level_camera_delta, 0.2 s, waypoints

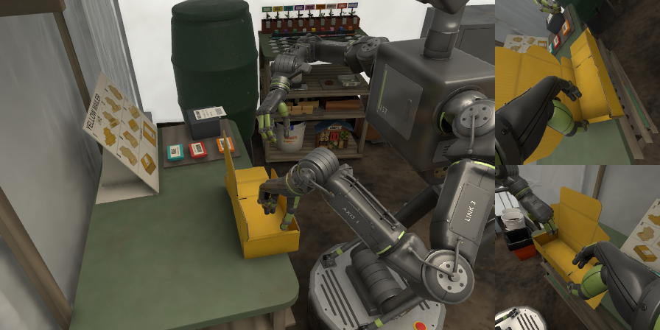R 75 554 895, 23 87 -44, -78 -10 -61, 36, tips 15 21 124, 24 72 125, 6 72 125, -10 41 65, -21 39 59. L 50 621 628, -21 96 -17, 44 -6 -90, 49, tips 15 -15 124, 24 -79 126, 7 -79 125, -10 -40 66, -21 -39 60. Base. Camera 1504, -2 59 81, 100 3 0

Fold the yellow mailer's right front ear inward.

R520547521490494497499t500500500i499500499m500500500r500500499l501500499 L497501510500488488501t500500500i500500500r500500499l500500500 B500500500
